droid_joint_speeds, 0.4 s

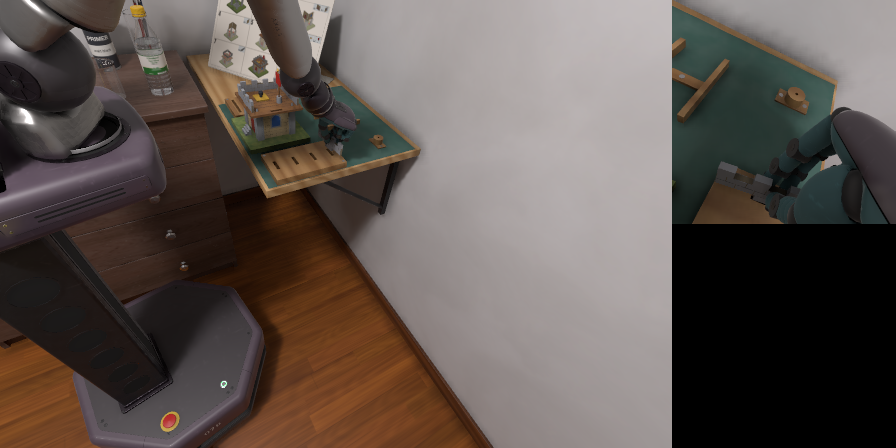R joints 35 43 26 116 2 -13 -6, 544 -37 849, 6 25 -97, 98 -21 0, 2, tips 14 37 124, 25 53 126, 6 55 125, -10 40 59, -21 40 54. Torso joints 681. Base. Camera 68 -573 1293, 48 49 -73, 77 -63 9

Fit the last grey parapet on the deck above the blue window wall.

[-1.05, -0.41, -0.79, 0.22, 1.11, -0.10, 0.09, 1.00, 0.000, 0.000, 0.000, 0.000, 0.000, 0.000, 0.000, 0.000, 0.000, 0.000, 0.002, -0.004, -0.001, 0.002, -0.003, 0.000, 0.000, 0.000, 0.000]
